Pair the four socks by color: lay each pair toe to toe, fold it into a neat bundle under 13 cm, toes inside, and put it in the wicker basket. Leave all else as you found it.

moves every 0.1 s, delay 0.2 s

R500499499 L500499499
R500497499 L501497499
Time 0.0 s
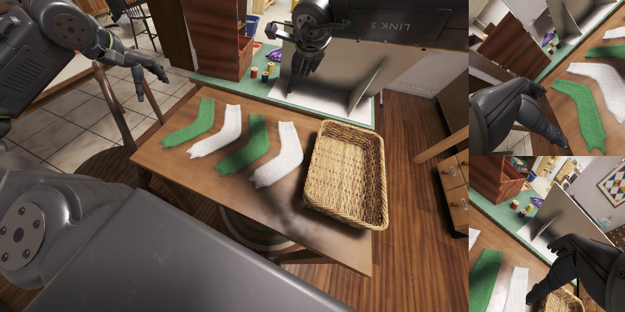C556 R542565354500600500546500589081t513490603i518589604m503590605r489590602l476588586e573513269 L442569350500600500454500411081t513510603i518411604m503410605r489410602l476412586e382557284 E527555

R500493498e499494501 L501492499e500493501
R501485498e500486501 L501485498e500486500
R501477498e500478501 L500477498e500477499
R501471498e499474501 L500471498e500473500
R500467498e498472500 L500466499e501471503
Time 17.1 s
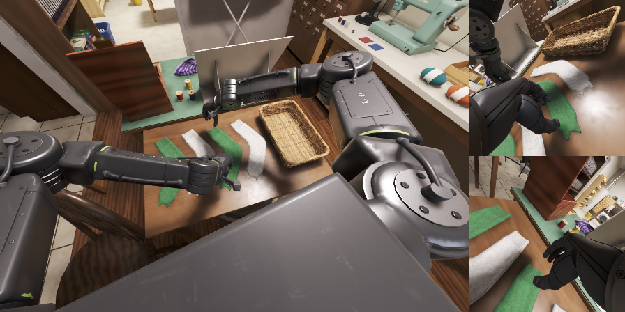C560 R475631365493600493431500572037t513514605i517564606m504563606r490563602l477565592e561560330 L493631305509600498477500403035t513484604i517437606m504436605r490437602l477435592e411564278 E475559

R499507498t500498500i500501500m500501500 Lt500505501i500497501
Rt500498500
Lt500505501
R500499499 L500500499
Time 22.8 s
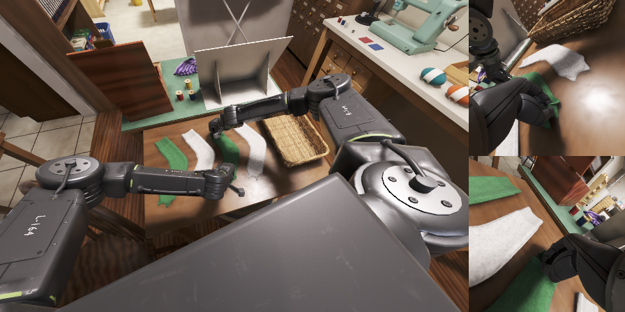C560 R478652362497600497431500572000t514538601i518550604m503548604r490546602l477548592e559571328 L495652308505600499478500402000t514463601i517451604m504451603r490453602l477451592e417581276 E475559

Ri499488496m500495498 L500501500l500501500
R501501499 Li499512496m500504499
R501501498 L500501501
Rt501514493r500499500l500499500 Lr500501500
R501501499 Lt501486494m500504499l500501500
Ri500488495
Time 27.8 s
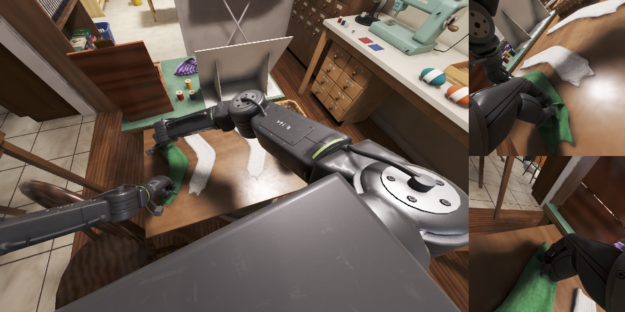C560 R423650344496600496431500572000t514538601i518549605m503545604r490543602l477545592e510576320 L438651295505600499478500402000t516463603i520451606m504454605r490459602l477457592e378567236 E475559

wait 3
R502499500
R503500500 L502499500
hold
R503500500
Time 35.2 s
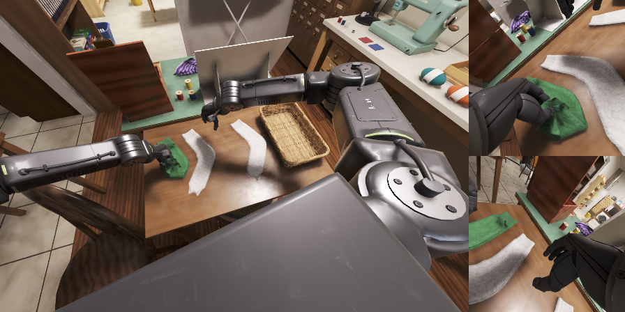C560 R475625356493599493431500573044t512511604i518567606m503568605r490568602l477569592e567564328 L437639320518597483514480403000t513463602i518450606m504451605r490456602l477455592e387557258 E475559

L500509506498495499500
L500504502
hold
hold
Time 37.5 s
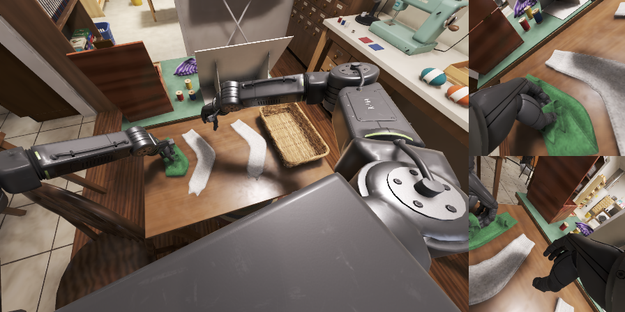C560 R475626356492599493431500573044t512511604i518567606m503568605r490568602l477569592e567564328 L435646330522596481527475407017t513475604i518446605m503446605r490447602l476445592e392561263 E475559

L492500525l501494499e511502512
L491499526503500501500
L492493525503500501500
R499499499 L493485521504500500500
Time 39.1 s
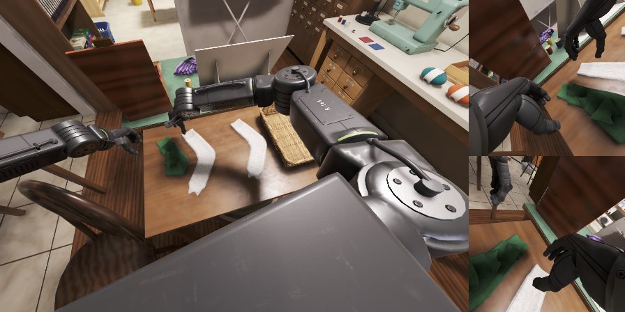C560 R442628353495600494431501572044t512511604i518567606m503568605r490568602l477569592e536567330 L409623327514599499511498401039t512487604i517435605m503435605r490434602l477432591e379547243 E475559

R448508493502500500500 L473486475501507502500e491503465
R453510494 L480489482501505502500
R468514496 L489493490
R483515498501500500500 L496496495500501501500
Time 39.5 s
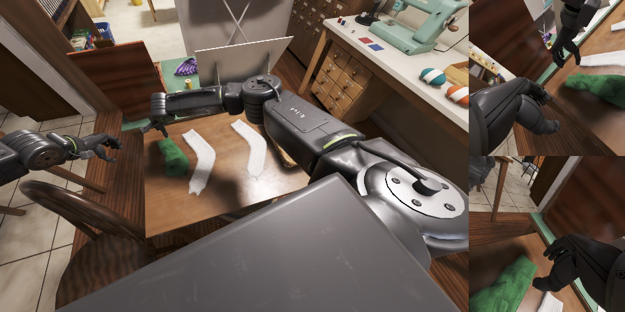C560 R423632351496600496431500572044t512511604i518567606m503568605r490568602l477569592e517569325 L398618317511599501502500400039t512487604i517435605m503435605r490434602l477432591e374546228 E475559

R496512500
hold
hold
R501500499
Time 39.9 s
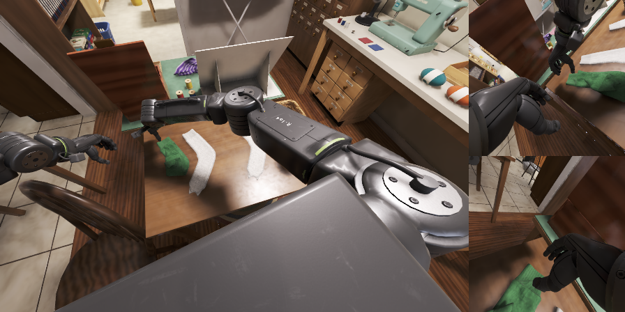C560 R417636351496600496431500572044t512511604i518567606m503568605r490568602l477569592e507573319 L396617316510599501500501400039t512487604i517435605m503435605r490434602l477432591e374546224 E475559

hold
hold
R502499499
hold
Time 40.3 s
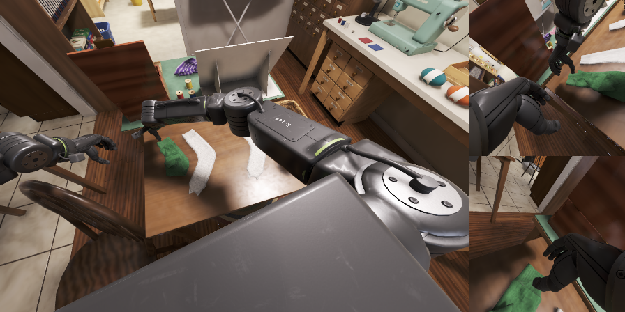C560 R417637351496600497431500572044t512511604i518567606m503568605r490568602l477569592e506573318 L396617316510599501500501400039t512487604i517435605m503435605r490434602l477432591e374546224 E475559

L503499500
hold
L503499500
hold
hold
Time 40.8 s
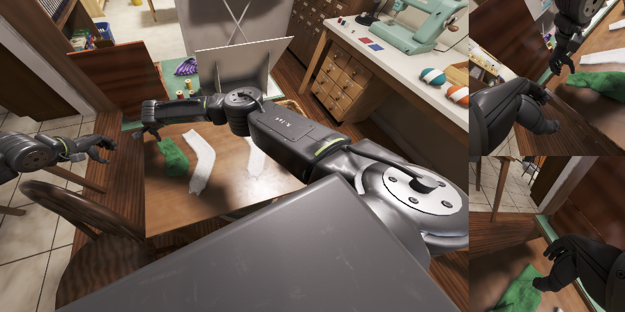C560 R417637351496600497431500572044t512511604i518567606m503568605r490568602l477569592e506573319 L396617316510599501500500400039t512487604i517435605m503435605r490434602l477432591e374546224 E475559

hold
R506499492501501501500
R511500484502502503500
R518501471504503504500
R523502461506503506500
R527502453507503507500
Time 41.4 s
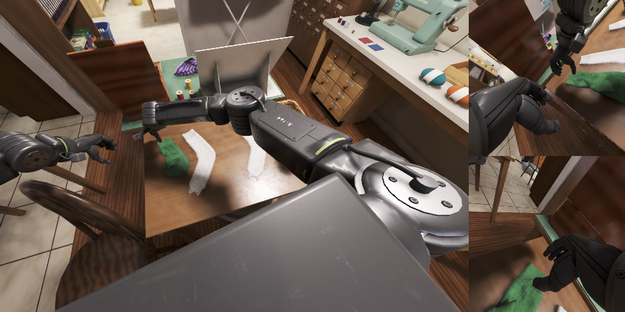C560 R418637349495600498432498573044t512511604i518567606m503568605r490568602l477569592e509573320 L396617316510599501500500400039t512487604i517435605m503435605r490434602l477432591e374546225 E475559

R529503450508504508500
R529503450508504507500
R528505451507504507500
R523511461506503505500
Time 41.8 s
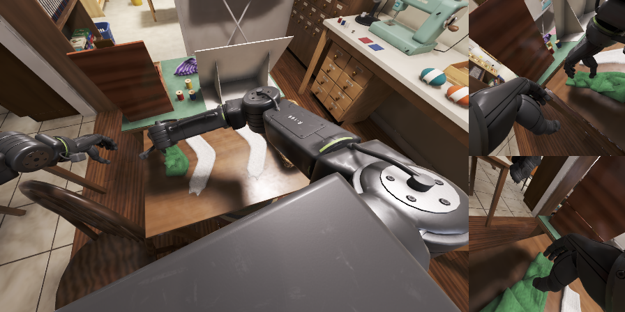C560 R424637337489599505434489575044t512511604i518567606m503568605r490568602l477569592e520577324 L396617316510599501500500400039t512487604i517435605m503435605r490434602l477432591e374546224 E475559

R516518474504503504500
R508522490e501514493
R502520501
R497513511
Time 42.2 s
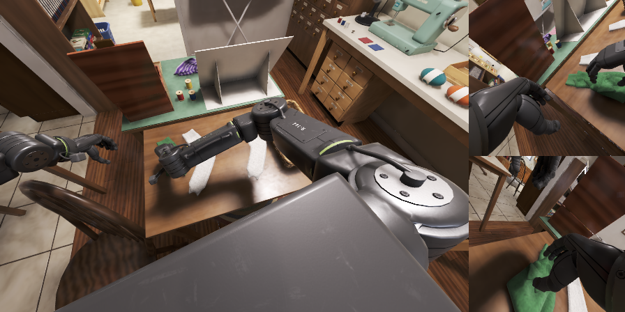C560 R432640323482597514439478576044t512511604i518567606m503568605r490568602l477569592e525585322 L396617316510599501500501400039t512487604i517435605m503435605r490434602l477432591e373546225 E475559

R495506517
R494500521
R493497523
R492496524
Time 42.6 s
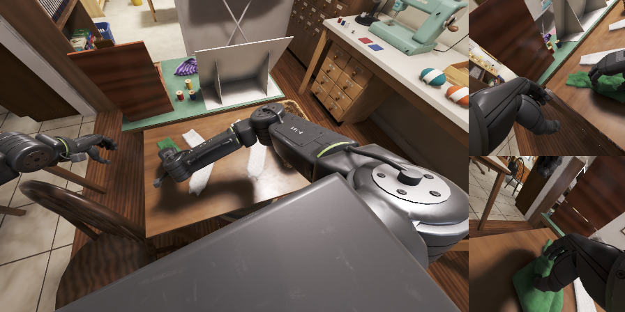C560 R432646324481597515440476577044t512511604i518567606m503568605r490568602l477569592e525587321 L396617316510599501500500400039t512487604i517435605m503435605r490434602l477432591e374546225 E475559

R491495526500499500500e493490503
R491496527499498499500
R490497528498497498500
R489498528497497497500
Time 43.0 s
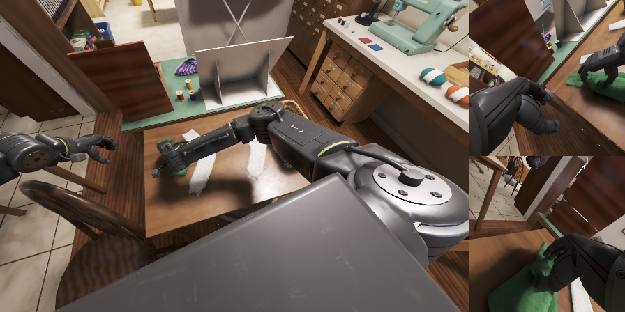C560 R430646332481597515440477577044t512511604i518567606m503568605r490568602l477569592e523585322 L396617316510599501500500400039t512487604i517435605m503435605r490434602l477432591e373546225 E475559

R488497529496496496500
R486491529493496494500
R483485528490496491500
R483482523490496491500
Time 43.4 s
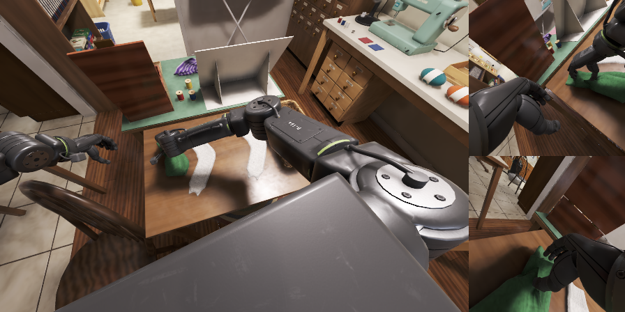C560 R426645342484598511436481575044t512511604i518567606m503568605r490568602l477569592e520581322 L396617316510599501500500400039t512487604i517435605m503435605r490434602l477432591e373546225 E475559

R485483517491497492500
R491488509494498495500
R497493504497499498500
hold
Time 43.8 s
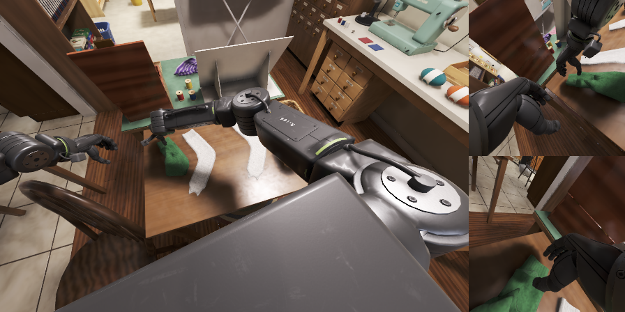C560 R420641350494600499432497573044t512511604i518567606m503568605r490568602l477569592e511575320 L396617316510599501500500400039t512487604i517435605m503435605r490434602l477432591e374546225 E475559

hold
R501499499
R501500499
R501505499e495500497
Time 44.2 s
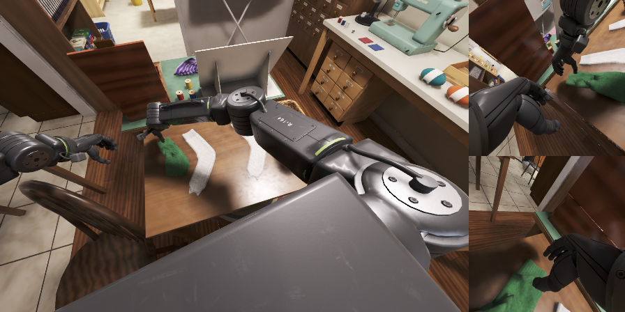C560 R419639351496600496431500573044t512511604i518567606m503568605r490568602l477569592e508574320 L396617316510599501500500400039t512487604i517435605m503435605r490434602l477432591e374546225 E475559

R501512499e493504495
R501519499e493513491
R501524499e493522487
R502523499e494522487
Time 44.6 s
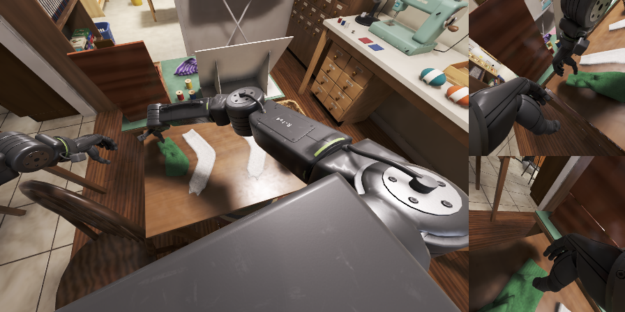C560 R419641351496600497431500572044t512511604i518567606m503568605r490568602l477569592e507574319 L396617316510599501500501400039t512487604i517435605m503435605r490434602l477432591e374546225 E475559

R502520499e494518488
R502514499e495513490
R502510499t500501500i500499500m500499500r500499500l500499500e495510492
R502506499e497507494
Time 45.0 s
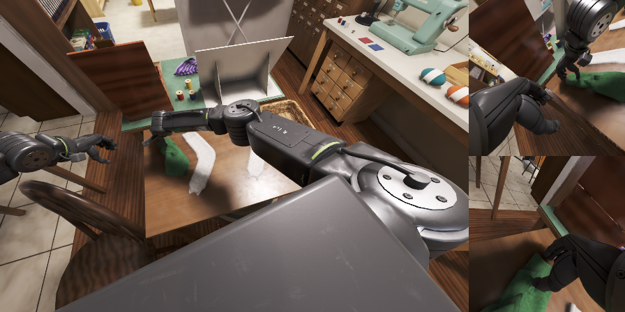C560 R419649351496600496431500573044t512511604i518567606m503568605r490568602l477569592e506580315 L396617316510599501500500400039t512487604i517435605m503435605r490434602l477432591e374546225 E475559

Rt500503500i500497500m500497500r500497500
R503503498t500505500m500499500r500494500l500494500
R504503498t500511499i500495499m500497499
R504502497t500504501i500497500m500496500r500497500l500498500
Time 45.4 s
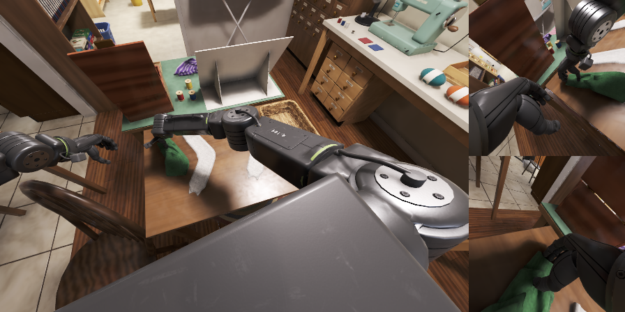C559 R419651352496600496431500573042t513512604i518566606m503567605r490567602l477569592e505583314 L396617316510599501500501400039t512487604i517435605m503435605r490434602l477432591e373546225 E475559

R504502497t500505500i500496500m500498500r500496500l500496500
R504502497t500500501i500498500m500499500r500498500l500499500
R504503497t500504500i500495500m500495500r500496500l500497500
R505503497l500497500
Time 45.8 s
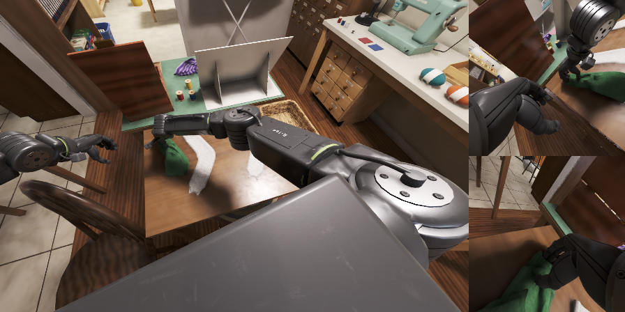C559 R419651351496600496431500573033t513517604i518562606m503563605r490561602l477564592e506583315 L396617316510599501500501400039t512487604i517435605m503435605r490434602l477432591e373546225 E475559

R505503497t500504500i500495500m500495500r500495500l500496500
R505503496t500503500i500496500m500495500l500495500
Rt500503500i500495500m500495500r500495500l500495500
R504503497i500496500m500495500l500496500
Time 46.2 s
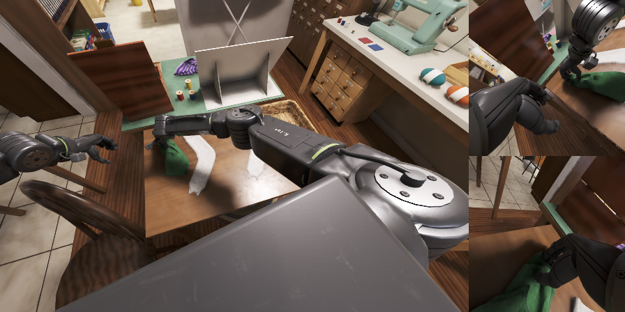C559 R420651350496600496431500573025t513521604i518557606m503559605r490558602l477560592e508583316 L396617316510599501500501400039t512487604i517435605m503435605r490434602l477432591e373546225 E475559

R504502497t500502501i500495500m500495500r500495500l500495500
R505502496m500495500
R505502496t500502501i500495500m500495500r500496500l500495500
R505503496t500503501m500496500r500497500
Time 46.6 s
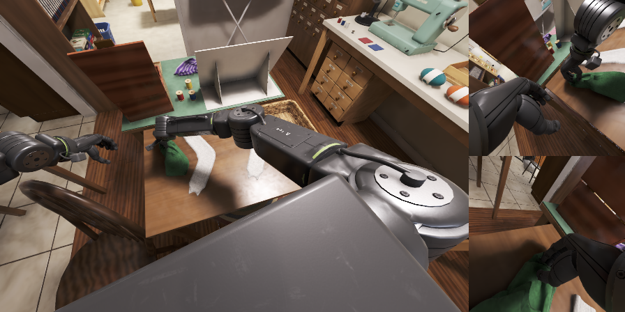C559 R421651349496600496431500573014t513526604i518552606m503552605r490552602l477554592e509583316 L396617316510599501500501400039t512487604i517435605m503435605r490434602l477432591e373546225 E475559

Rt500502501
Rt500503501i500496500m500496500r500496500l500497499
R503503498t500504500i500493499m500494499r500495500l500494500
Rt500505500i500492498m500493499r500495500 L501500500
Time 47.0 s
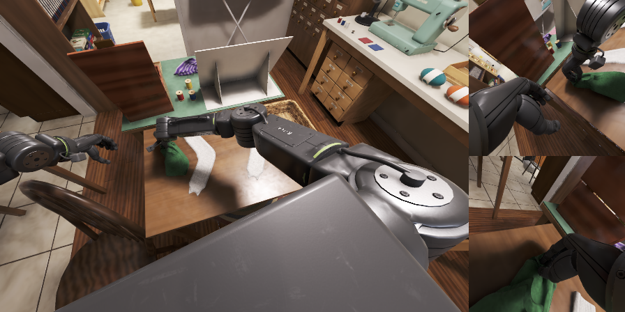C560 R422651348496600497431500572005t513531604i518548606m503548606r490547602l476549592e510583317 L396617316510599501500501400039t512487604i517435605m503435605r490434602l477432591e373546225 E475559

R503503499t500503500i500492498m501493499r500494500l501494500
Ri499496499m501496499r500495500
Rt501513496i498490497m501494497
Rt502522491i498485494m501491495
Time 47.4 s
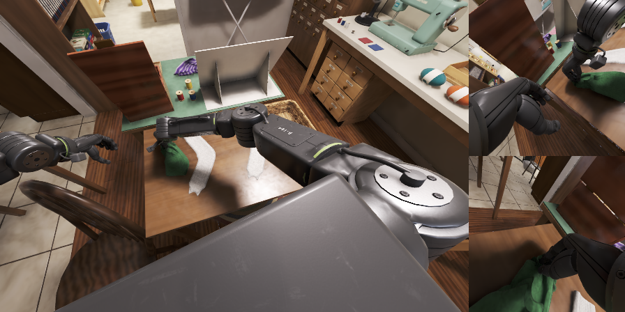C560 R422651348496600497431500572001t513533605i519546607m503546607r490542603l476543592e511583317 L396617316510599501500501400039t512487604i517435605m503435605r490434602l477432591e373546225 E475559

Rt503527487i498482492m501489494l500499500
R503502498
R504496495500502501500
R507488491501505503500
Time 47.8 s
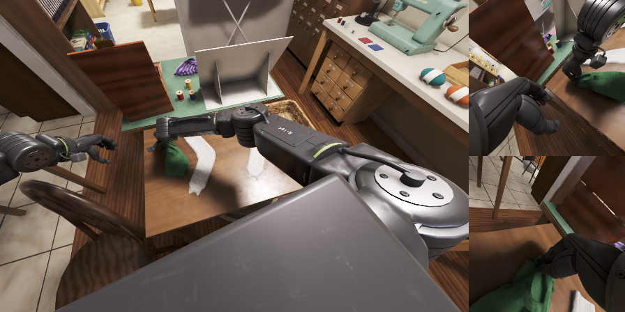C559 R422651348496600497431500573000t514533605i520545606m504546607r490539603l477540592e511583317 L396617316510599501500501400039t512487604i517435605m503435605r490434602l477432591e373546225 E475559

R511478484502508505500
R516469478502511507500
R521468471503512508500e529497513
R523471466503513508500
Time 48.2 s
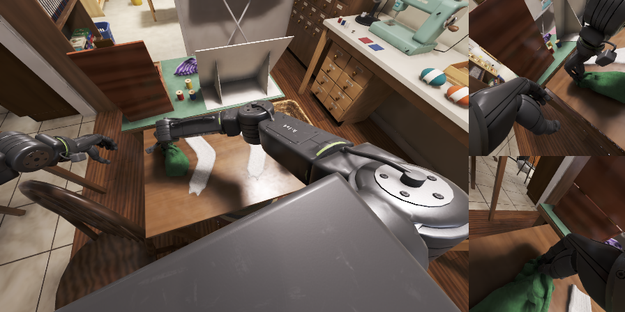C560 R424648345493600498435497576000t513533605i520545606m504546607r490539603l477540592e515583319 L396617316510599500500500400039t512487604i517435605m503435605r490434602l477432591e374546225 E475559

R525479462503514508500
R526488460503514508500
R526499461505515507500e512518494
R523508463506515506500e501512494
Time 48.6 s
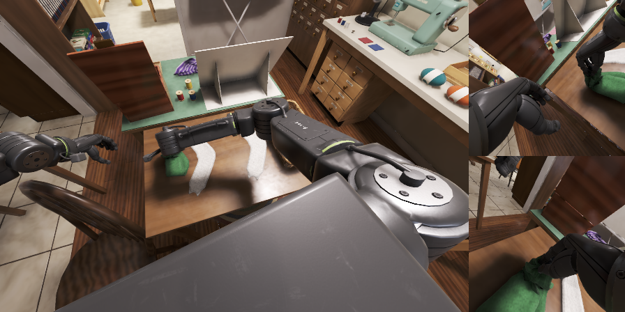C560 R431637333483598504449488585000t513534605i520545606m504546607r490539603l477540592e525583323 L396617316510599501500500400039t512487604i517435605m503435605r490434602l477432591e373546225 E475559

R516514469505513504500e479479504
R512515478504510502500e464454509
R508511491503507500500e467454509
Re481473504
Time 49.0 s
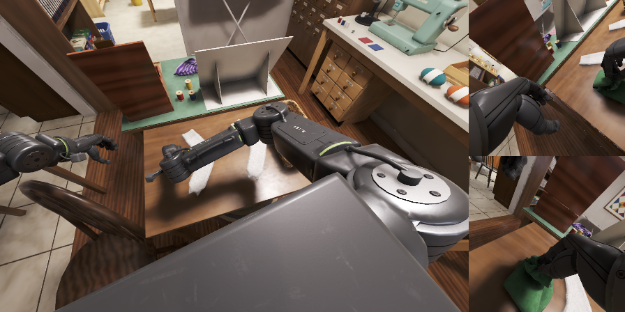C560 R437639322477597512463480591000t513534605i520545606m504546607r490539603l477540592e526587322 L396617316510599500500500400039t512487604i517435605m503435605r490434602l477432591e373546225 E475559

R504501501
hold
hold
hold
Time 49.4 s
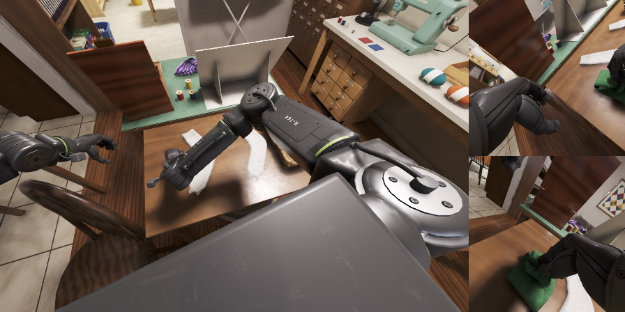C560 R439642320478596516469477592000t513534605i520545606m504546607r490539603l477540592e518575324 L396617316510599500500500400039t512487604i517435605m503435605r490434602l477432591e374546225 E475559

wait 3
R502499498
R502499496499500500500t502522490i497486494m500491495r500501500l500501500
R503499495498500499500t501508496i498497498m499498497r500505499l499506500
R503499494497499498500t500502499i498499499m499499498l501504499
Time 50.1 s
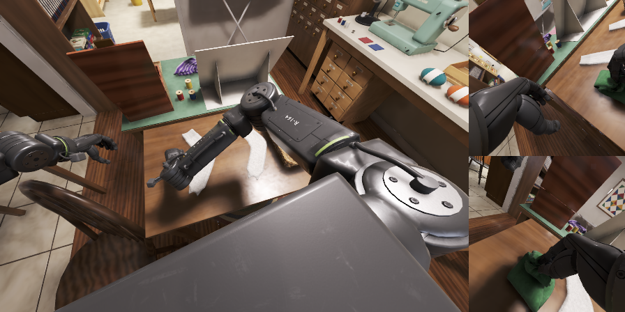C560 R439642320478596516469478592000t513534605i520545606m504546607r490539603l477540592e518575324 L396617316510599501500500400039t512487604i517435605m503435605r490434602l477432591e374546225 E475559

R503501494496497496500t500494499i499506499m499505498r500509500l500510500
R503504492495496493500t500497500i499502499m500501499r500505500l500505500e498494501
R505505487494495492500t500492500i499508499m500507499r500508500l500508500e496495500
R507505481495496493500t500490500i499511500m500510500r500512500l499511500e495496499
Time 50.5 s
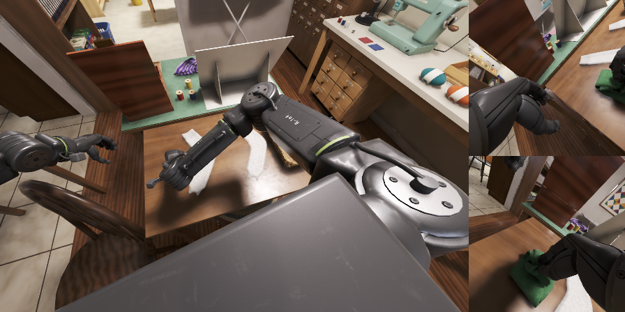C560 R440642319480597513467481593003t512532605i518546606m503547606r490544602l477545591e518574324 L396617316510599501500500400039t512487604i517435605m503435605r490434602l477432591e374546225 E475559

R510503475t500486500i500515500m500512500r500516500l499514501e492495498
R511501472t500485500i500515500m500514500l499514501e484485497
R512499470499499500500t500489500m500511500r500511500l500511500e477474496
R511494473499498501500t500501500i500498500m501500500r500500501l501500499e476467496
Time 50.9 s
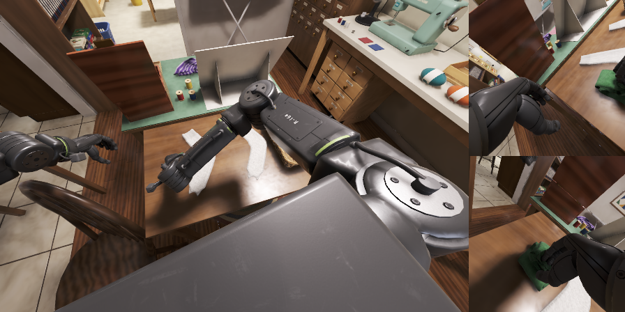C560 R442644313488599506462489592024t512521605i517558605m503558605r490558602l476558592e517573324 L396617316510599501500500400039t512487604i517435605m503435605r490434602l477432591e374546225 E475559

R507483486498496502500t500499500i500500501m500501500r500503500l501503499e490466502
R502473502496494504500t500498500i500501500m500501500r500502500e508468509
R495473521495494503500t500491500i500509500m500509500r500509500l500510500e518472512
R490481534494495501500t500498500i500501500m500501500r500501500l500503500
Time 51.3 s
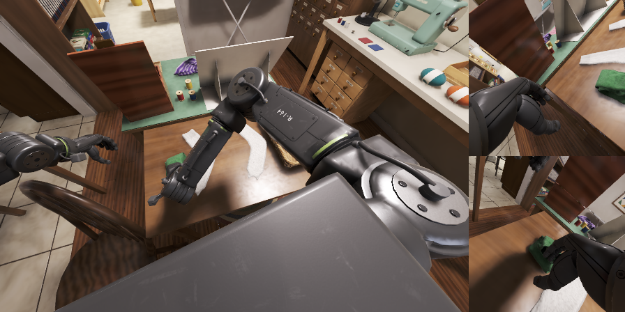C560 R445642304486599505460490591038t512514605i517564605m504564605r490565603l477565592e510564323 L396617316510599501500500400039t512487604i517435605m503435605r490434602l477432591e374546225 E475559

R486489541494497499500t500495500i500505500m500505500r500505500l500504500e521495509
R485494541495497498500t500492500i500508500m500508500r500508500l501505499e518502507
R488496534496498498500t500486500i500515500m500515500r500513500l500510497e515509505
R491497526497498499500t500484498i500514499m500517500r500517500l500511495e511511503
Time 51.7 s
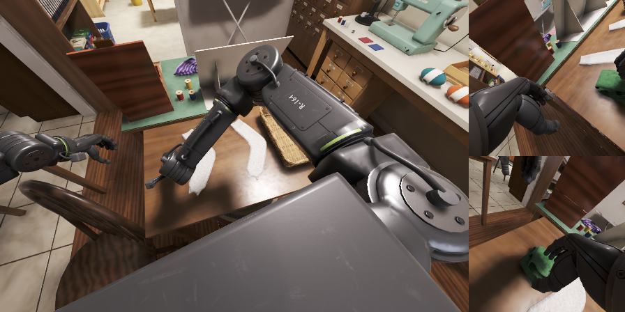C560 R443635311484599499455494589048t512509605i517569606m503570605r490570602l477572592e516556327 L396617316510599501500500400039t512487604i517435605m503435605r490434602l477432591e373546225 E475559

R496498515e509511502
R499499507i500505499l500506497e505506501
Ri500503499l500503498
hold
